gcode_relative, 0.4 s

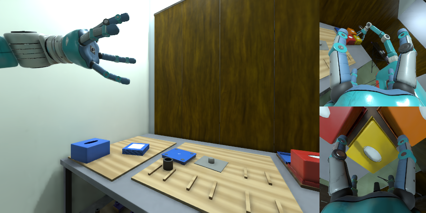R 472 -652 124, 0 0 -100, -53 -85 0, 126, tips 0 -72 123, 73 0 123, 0 73 123, -73 0 123. L 451 81 375, 0 -100 1, 0 1 100, 126, tips 0 73 123, 73 0 123, 0 -73 123, -73 0 123. Base. Head 0 0. Camera 168 0 244, 100 0 0, 0 -100 0

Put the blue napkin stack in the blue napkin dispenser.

T1 G91 G1 X-1.6 Y0.5 Z0.5
T2 G91 G1 X-1.1 Y0.6 Z0.7
M100 (base) 4.3 3.2 -3.6
